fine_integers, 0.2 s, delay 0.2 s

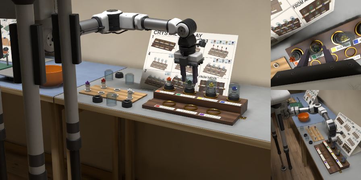R 469 -541 906, 16 -8 -98, -43 -90 0, 43. Base. Camera -1150 -721 1355, 93 24 -29, 25 -97 0
46874,-54100,90621,30103,-6745,2755,4324,0,0,0

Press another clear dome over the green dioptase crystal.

46941,-54131,88527,30098,-6740,2743,3337,-4,-6,1
